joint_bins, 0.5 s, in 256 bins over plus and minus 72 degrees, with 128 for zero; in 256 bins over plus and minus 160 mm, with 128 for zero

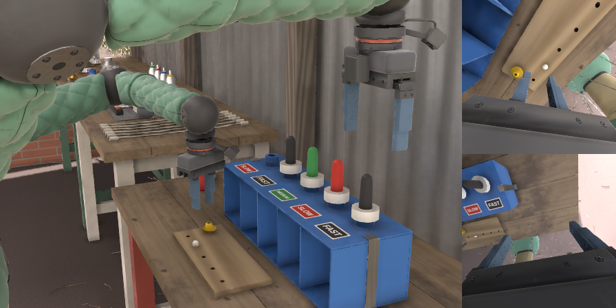R joints -23 133 32 95 129 -89 25, 721 -440 399, 0 0 -100, 0 -100 0, 110. L joints 100 39 -92 122 98 -90 17, 617 63 124, 0 0 -100, -91 -42 0, 32. Torso joints 471. Base. Camera 237 -1101 611, 35 89 -29, 93 -37 -2

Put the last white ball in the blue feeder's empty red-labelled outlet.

128 128 128 128 128 128 128 255 123 129 122 134 119 134 168 74 129 128 128 128
